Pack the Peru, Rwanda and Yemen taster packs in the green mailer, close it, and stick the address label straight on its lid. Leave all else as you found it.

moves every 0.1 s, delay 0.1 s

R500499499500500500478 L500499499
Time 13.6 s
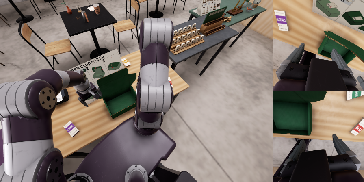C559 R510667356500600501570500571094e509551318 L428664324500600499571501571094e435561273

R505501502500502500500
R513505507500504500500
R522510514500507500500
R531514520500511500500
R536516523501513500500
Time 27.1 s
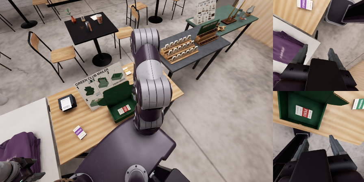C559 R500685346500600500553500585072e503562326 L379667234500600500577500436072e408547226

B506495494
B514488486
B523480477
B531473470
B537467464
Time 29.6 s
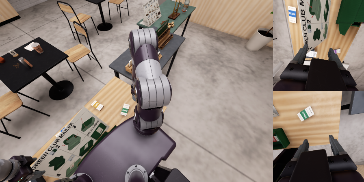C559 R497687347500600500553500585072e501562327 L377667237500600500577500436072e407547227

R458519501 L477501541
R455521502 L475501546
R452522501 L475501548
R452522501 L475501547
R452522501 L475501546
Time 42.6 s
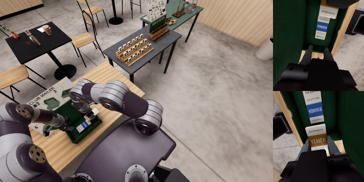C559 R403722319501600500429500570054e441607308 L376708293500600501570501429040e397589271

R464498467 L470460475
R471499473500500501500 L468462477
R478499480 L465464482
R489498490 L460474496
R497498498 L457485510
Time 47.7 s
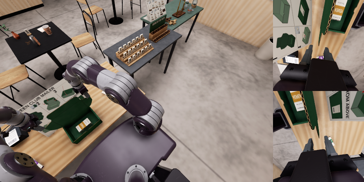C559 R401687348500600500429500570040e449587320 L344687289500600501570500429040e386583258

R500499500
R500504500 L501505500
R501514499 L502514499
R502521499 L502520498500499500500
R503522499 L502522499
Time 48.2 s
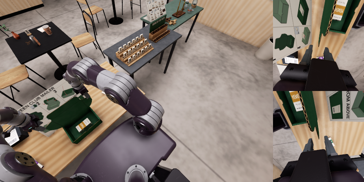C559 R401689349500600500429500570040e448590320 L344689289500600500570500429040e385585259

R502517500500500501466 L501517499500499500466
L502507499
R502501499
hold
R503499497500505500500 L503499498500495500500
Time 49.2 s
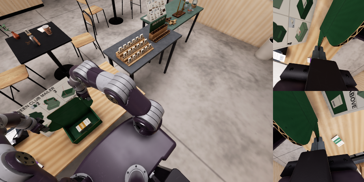C559 R404698345500600501456500590004e448592319 L348698285500600500590500457005e385587259

R504498480500541500500 L522499498500459499500
R500498479500542500500 L522499501500458499500
R497499480500542500500 L521499504500459499500
R494499481500541500500 L520499507501459499500
R492500483499539501500 L518499509501460499500
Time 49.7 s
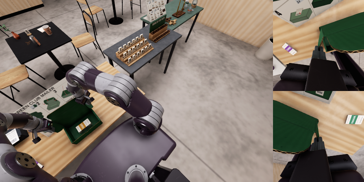C559 R405697335500600501523499597003e447588313 L357698285499600500597501524004e389583260

R490500485499537501500 L516499510500463499500
R490499488500533500500 L513499511500467499500
R491499490500528500500 L510499511500472500500
R494499494500516501500 L506499507501484500500
L502499502501495500500
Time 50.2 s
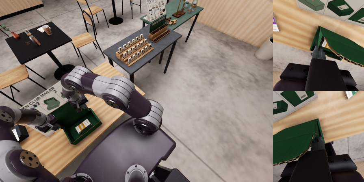C559 R400697327501600500583499556003e444590309 L366698290500600499555501583003e393582264

hold
hold
R501499500500500500500 L501499500500500500500
hold
hold
hold
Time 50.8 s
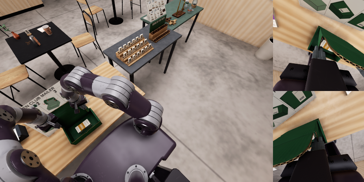C559 R399697327500600501585500552003e444590309 L366698291500600500551500586003e393582264

hold
R503499501500494500500 L500499497500506500500
R506499502499487500540 L499498494500513500540
R509499506499478500540 L495498491500521500540
R511499509499471500536 L492499489500528500539
R511499510500471500500 L491499490500529500500
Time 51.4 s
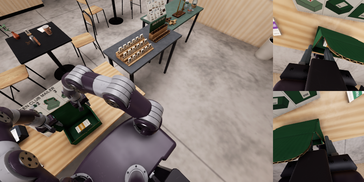C559 R401697329500600500570500572043e445589310 L364697288500600500570500571057e393581263

R509499509500475500500 L491499492500525500500
R506497507500481500500 L493497495500519501500
R504494505500488500500 L496494497500512501500
R503485503500493500500 L498486497500509500500
R504477499500493500500 L497479498500510500500
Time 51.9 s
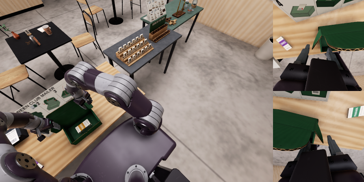C559 R405696333500600500539500592060e447587313 L360696285500600500591500540060e390581260

R509477486500482500500 L494475501500518500500
R515486472500470500476 L492476503499527500481
R517500464500464500500 L490483504499532501500
R516513462500462499500 L489490506500533501500
R512528466499463499500 L489494507500534500500
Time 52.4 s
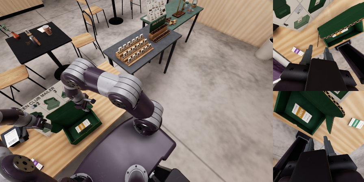C559 R410690321499600501493499600036e450578307 L355685287500600500600500497041e391575258

R507540470499465500500 L488495508500534500500
R503546474499469500500 L489496507500533500500
R502547476500471500500 L490496506500532501500
R502539481500476501500 L493496505500527501500
R502528486500483501500 L496496504500519501500
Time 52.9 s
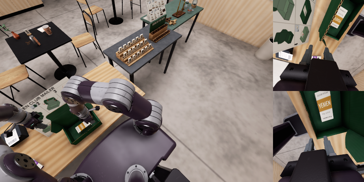C559 R413713306501600500436500577036e444591299 L349683290500600500579500439041e389578259

R501515492500492501500 L498497502500510501500
L500499501500503500500
R501499500499500501500
L502499500
hold
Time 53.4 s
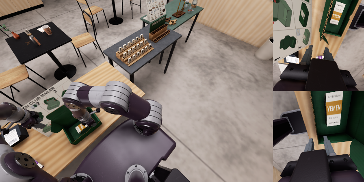C559 R413718303500600500428500570036e442598297 L347683291500600500571500429041e388579259

hold
hold
L502499499
hold
L502498499
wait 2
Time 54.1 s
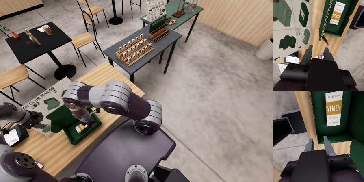C559 R413718303500600500428500570036e442598297 L348683291500600500571500430041e389579259

hold
R501508498500501500500 L508499506500501500500
R500516496500502500500 L515499513500502500500
R500521494500504500500 L521500519500503500500
R499523494500504500500 L524499521500503500500
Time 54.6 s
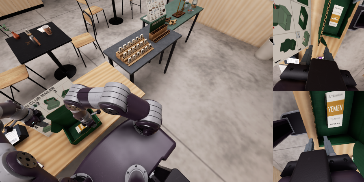C559 R412723302500600500430500571036e441601297 L351683295500600500569500428041e390578261

R500522494500504501500 L522499520
R500517495500503501464 L518499516500502500466
R500510497 L511499509
L504499502
L502499499501500500500
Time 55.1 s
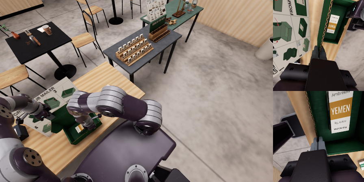C559 R411732300500600500434500575003e439611295 L360683303500600500567500426007e395578266

L502499499502500501500
R502499499500501500500 L502500498508500507497
L503500497514500514500
L505502494519499520500
L505503494523499523500
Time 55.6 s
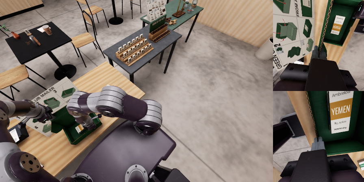C559 R411732300500600500433500574003e439611295 L360683302486598515565520427007e398573263

L505505494526500525504
R501500500500501500500 L504507494528499527500
L504508495529499528500
L503509496530499529500
L502509497530499528500
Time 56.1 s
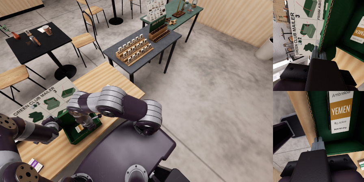C559 R411732300499600500433500575003e438611296 L362685300449568553545573449007e402578259

L503509496530499527500
L503509496529499526500
L503508497526500524500
L503507497523500520500
L502505498518500516500
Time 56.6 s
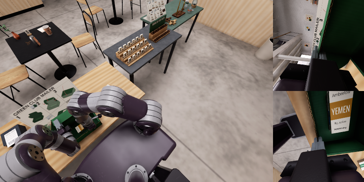C559 R411732300499600500433500575003e439611295 L363689299430497571498600502007e400619261

L502501499504500504500
L501497499490500492500
L500494500480500483500
R502499500 L500493501478500480500
L500495500485500486500e506454493
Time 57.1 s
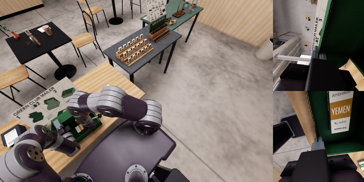C559 R411732300500600500434500575003e439611295 L363688298430510571506600493007e401618261

hold
hold
hold
hold
L501500500499500500519
L499498501491500492500
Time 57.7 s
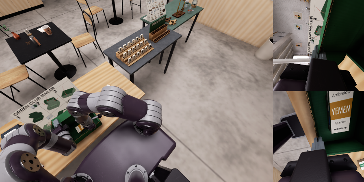C559 R411732300500600500434500575003e439611295 L363688298432522570515598484007e402607259

L498495503480500481500
L499493502475501477500
L501492502476501478500
L501492501483501484500
L503492499490500490500
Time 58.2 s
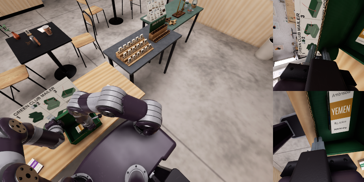C559 R411732300500600500434500575003e439611295 L363686299444560557540580455026e404583257

L506489494494500495500
L510483490496500497500
L513476491494500494500
L513470495489501489500
L509475503485501485500
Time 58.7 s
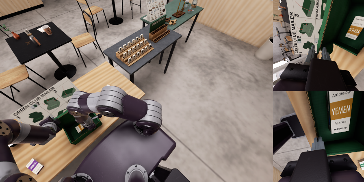C559 R411732300500600500434500575003e439611295 L366680296452573549549569446026e408569253

L503484512483501483500
L501492520483501482540
L498499524480501480540
L496504523478500480530
L498504520482500483500
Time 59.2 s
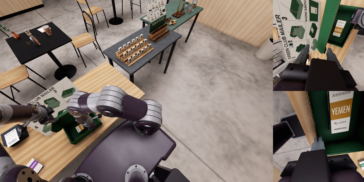C559 R411732300500600500434500575003e439611295 L367671302481596521564529429066e407562258

L499503514487501488500
L501502506493501493500
L502500501498500498500
Le495496506
hold
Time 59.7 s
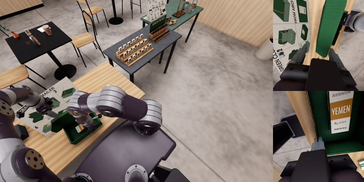C559 R412732299500600500434500575003e439611295 L366673308500600500567500425076e401572267

L501501500
L501510502500501500500
L502519503
L503527501500501500500
L503530499
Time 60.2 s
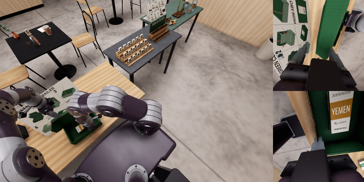C559 R411732300500600500434500575003e439611295 L366677309500600500566500425076e400575268

L502529499
L502527498
L504522496
L506518493501500501473
L505515495
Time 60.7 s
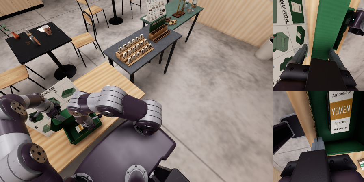C559 R411732300500600500434500575003e439611295 L367692308501600499566499424077e398584271

L503515498501500501485
L500513501
L499513501499500500474
L498513503
L499514502498500498490
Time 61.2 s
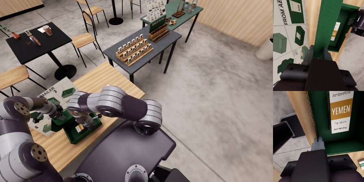C559 R410732300499600500434499575003e438611296 L366696309498600502565502424024e396587273

L501514500499500498490
L503514498499500498491
hold
L504514497498500499540
L504514497498500499540
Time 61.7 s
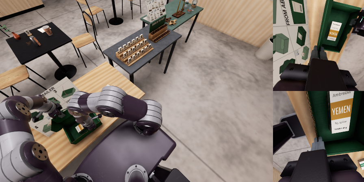C559 R411732300499600500434499575003e438611296 L365696311499600502566502424010e396589273

L504514497499500499540
L504513496499500498530
L505511495498500498500
hold
L505507495
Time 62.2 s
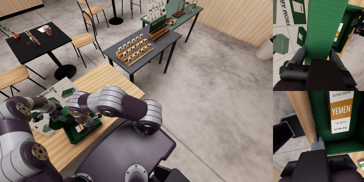C559 R411732300500600500434500575003e439611295 L365697311498600503566504425077e396589273

L505501495
R501499500500500500533 L505492495
L503481497
L500470499
L497470496499499499500
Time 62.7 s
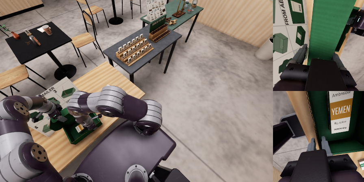C559 R411732300500600500434500575035e439611295 L367694309499600501566501424076e398585272

R501498499 L492476492499496499500
R501489500 L483483487500484500500
R501477501500501500500 L476488482500471500460
R504465506500506500500 L475493480500466499460
R509460514500513500500 L477498481500464500460
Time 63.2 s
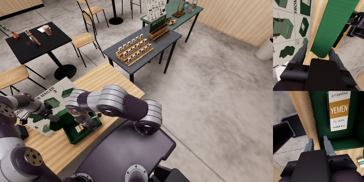C559 R411727300500600500434500576036e440606295 L359683304500600501582501442074e395579266

R517464526500523500500 L479500481499463500460
R523474536500532499464 L481501483499464500465
R522480541500537499500 L484504485500463500500
R518482542500539499500 L488506488500463500500
R511485541500540499500 L492507489500463500500
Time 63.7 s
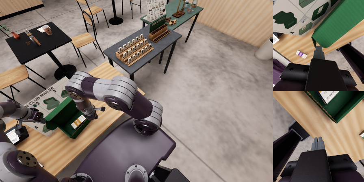C559 R420711315499600500475500597000e447590305 L348684294500600500600500507000e388581261

R505489539501540499500 L496509490500463500500
R500492537501540499500 L498511491500463500500
R495494536501540500500 L499514493500463500500
R491496533501540500500 L499522494500465500500
R487496529501539500500 L500530495500469500500
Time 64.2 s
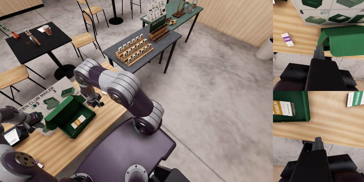C559 R422705334500600500541500591000e452588318 L345689290500600500576500565000e385585259

R479496521500539500500 L500530497500477500500
R472496512500537500500 L501526498500486501500
R470498504501531500500 L501521498500493500500
R472499499501522500500
R482500498500512500500
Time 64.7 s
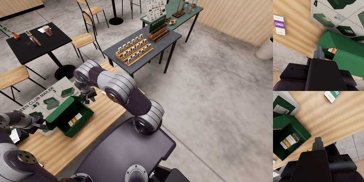C559 R408703346500600500593500538000e446594322 L342699289499600501541500591000e381592260

R492500500
hold
hold
hold
hold
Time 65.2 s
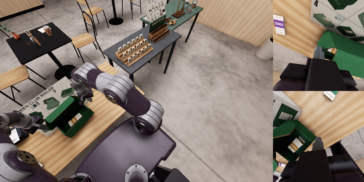C559 R404703345500600500596500528000e445596321 L342699289499600501540499592000e381592260

R497501501
R495502501
hold
hold
hold
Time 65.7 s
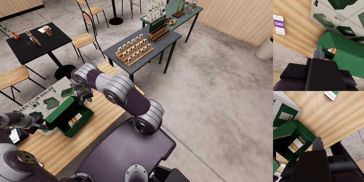C559 R403703345500600500596500528000e444596321 L342699289499600501540499592000e381592260

R500501499503496502540 L502514501
R502503496506492504500 L502512501
R504505492508487506500 L501508500
R505506489511484507500 L501504499
R505507487512482508500 L501499499
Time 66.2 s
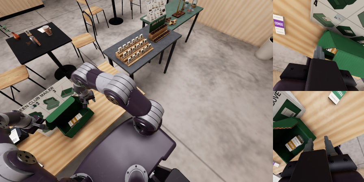C559 R405705342492599509591503542040e446593318 L343699289500600501540499592000e382592260

R504508485512481509500 L501493499
R501510484512482509500 L501488500
R499511484511482509500 L502486500
R498512486510484508500 L502487500
R496512489508488506500 L502488500
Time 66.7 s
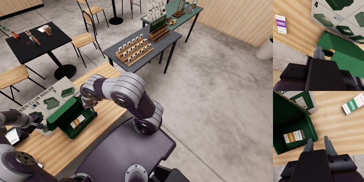C559 R406710334470592525571504570040e458597306 L344694288500600500540500592000e384588259

R495511491508489505500e516524487 L501490500e501496500
R495511491507490505500e507518492 L500491501e501494501
R495510492506491504500e500513495 L501493500e500495500
R496507494504494503500e498509497 L501494500e500497500
R498503497502497502500e500505499 Le500500499
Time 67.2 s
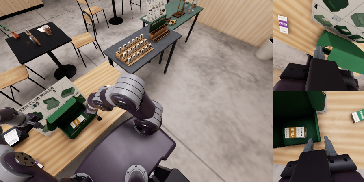C559 R403716329458586529556500583040e465608300 L344689288500600500541500591000e385584259

hold
hold
hold
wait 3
L501500500
hold
